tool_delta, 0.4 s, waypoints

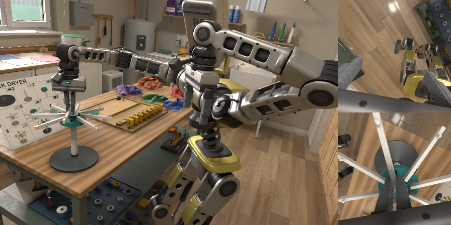R -335 373 869, 0 100 0, -99 0 -16, 7. L 100 243 636, 0 100 0, -29 0 96, 110. Base. Camera 631, 4 37 93, 99 -11 0

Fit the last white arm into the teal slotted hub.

R499500506500500500493 L500500500500500500500 B500500500
